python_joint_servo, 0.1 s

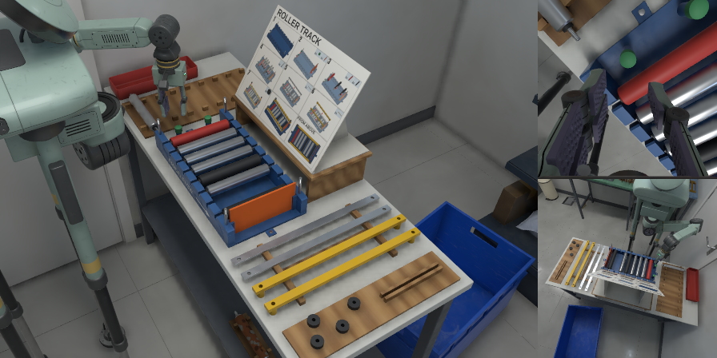R joints -101 104 62 136 60 98 86, 477 139 141, 0 0 -100, 80 -60 0, 40. Torso joints 618. Base. Camera 37 -1104 1076, 38 62 -68, 86 -52 1
arm.servo_j([-1.771, 1.808, 1.086, 2.375, 1.048, 1.716, 1.508])
arm.gripper.move(0.040)
torso.move(0.618)
base.move(0.000, 0.000, 0.000)

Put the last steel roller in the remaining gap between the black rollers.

arm.servo_j([-1.884, 1.793, 1.117, 2.327, 1.094, 1.735, 1.510])
